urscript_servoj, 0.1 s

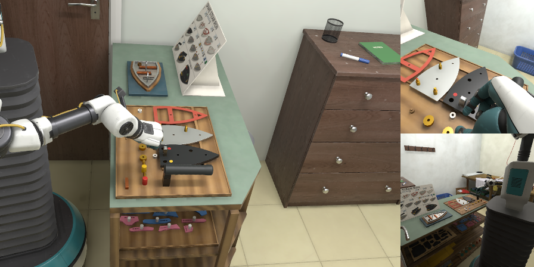R joints -12 61 114 65 -45 33, 434 -353 125, 4 47 -88, 100 -8 0, 8, tips 15 30 125, 15 63 125, 6 43 74, -10 40 66, -21 39 60. Torso joints 405. Base. Camera 89 -1332 979, 38 69 -61, 91 -39 13
servoj([-0.2055, 1.0678, 1.9897, 1.1377, -0.7848, 0.5699])
rq_move(233)
set_thumb([0.015, 0.030, 0.125])
set_index([0.015, 0.063, 0.125])
set_middle([0.006, 0.043, 0.074])
set_ring([-0.010, 0.040, 0.066])
set_little([-0.021, 0.039, 0.060])
set_torso([0.405])
set_base([0.000, 0.000, 0.0000])

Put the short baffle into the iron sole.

servoj([-0.2023, 1.0638, 1.9898, 1.1347, -0.7905, 0.5692])
set_thumb([0.015, 0.031, 0.124])
set_index([0.016, 0.062, 0.125])
set_middle([0.006, 0.043, 0.075])
set_little([-0.021, 0.040, 0.059])
set_base([-0.008, -0.002, -0.0841])
